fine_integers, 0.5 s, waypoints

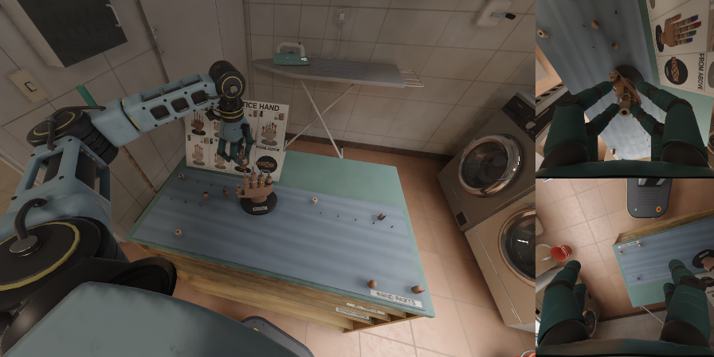R 333 -241 456, 0 0 -100, 0 100 0, 112, tips 19 -66 131, 19 66 131, -19 66 131, -19 -66 131. L 469 330 227, 1 1 -100, 100 -6 1, 32, tips 19 24 131, 19 -24 131, -19 -15 134, -19 15 133. Base. Head 29 49. Camera 121 38 632, 58 31 -75, 48 -88 0
33349,-24053,45607,0,-31393,9,11170,1858,-6586,13115,1857,6572,13120,-1857,6572,13120,-1857,-6571,13121,46929,32993,22674,-22879,-21528,-137,3207,1857,2418,13129,1857,-2409,13130,-1857,-1507,13352,-1857,1451,13336,0,0,0,4987,8525

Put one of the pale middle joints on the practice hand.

33320,-24018,45605,4,-31401,-15,11170,1858,-6583,13116,1857,6567,13123,-1857,6567,13123,-1857,-6567,13123,47137,29890,23724,-22878,-21624,-52,3219,1857,2470,13130,1857,-2455,13134,-1857,-548,13028,-1857,520,13031,-9,-5,2,4983,8525
